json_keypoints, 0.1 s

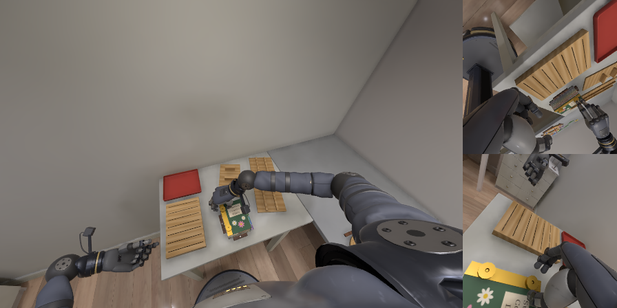R 419 -78 90, 0 -1 -100, 25 97 -1, 37, tips 15 21 124, 24 73 125, 6 73 125, -10 41 66, -21 39 60. L 345 202 151, 1 -98 17, 0 17 99, 19, tips 15 -23 124, 15 -71 125, 7 -43 74, -10 -40 66, -21 -39 59. Base. Camera 126 -25 771, 64 -21 -74, -31 -95 0
{"right": {"points": [419.0, -76.8, 210.1, 412.2, -105.4, 90.4, 426.6, -50.7, 89.9], "thumb": [14.5, 21.1, 124.4], "index": [23.5, 72.6, 125.4], "middle": [5.9, 72.6, 125.2], "ring": [-9.8, 40.7, 66.0], "little": [-21.5, 39.3, 59.6]}, "left": {"points": [344.1, 319.7, 130.8, 344.7, 204.9, 170.6, 344.8, 198.2, 132.3], "thumb": [15.1, -23.0, 124.2], "index": [14.8, -70.8, 125.0], "middle": [6.6, -43.0, 73.8], "ring": [-9.8, -40.1, 66.1], "little": [-20.9, -38.9, 59.4]}, "base": [0.0, 0.0, 0.000]}

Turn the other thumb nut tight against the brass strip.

{"right": {"points": [420.6, -77.4, 210.0, 423.7, -106.4, 90.2, 417.1, -50.2, 89.8], "thumb": [14.6, 20.3, 124.4], "index": [23.6, 72.6, 125.5], "middle": [5.9, 72.6, 125.3], "ring": [-9.8, 40.7, 66.2], "little": [-21.3, 39.6, 59.3]}, "left": {"points": [344.1, 319.7, 130.8, 344.6, 204.8, 170.6, 344.7, 198.2, 132.5], "thumb": [15.2, -22.8, 124.2], "index": [14.7, -70.5, 124.9], "middle": [6.5, -43.1, 74.1], "ring": [-9.9, -40.4, 65.8], "little": [-20.6, -38.9, 59.6]}}
